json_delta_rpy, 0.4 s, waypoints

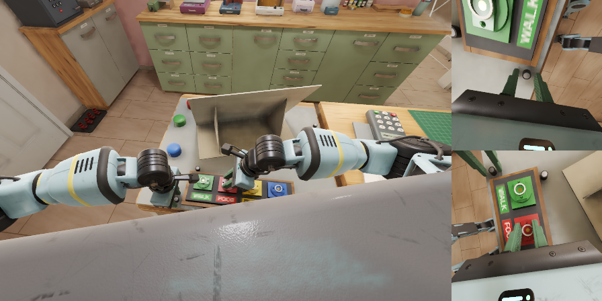R 356 -55 72, 13 49 -86, 96 -26 0, 23. L 337 124 37, 1 -1 -100, -96 27 -1, 32. Base. Head -9 54. Camera 105 -11 598, 58 -9 -81, -16 -99 0

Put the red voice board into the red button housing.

{"right": {"position": {"x": 0.1, "y": 0.0, "z": -0.1}, "rotation": {"roll": 0.0, "pitch": 0.0, "yaw": 0.5}, "grip": 0.34}, "left": {"position": {"x": -0.2, "y": -1.0, "z": -1.0}, "rotation": {"roll": 0.0, "pitch": 0.0, "yaw": 0.5}, "grip": 0.10}}
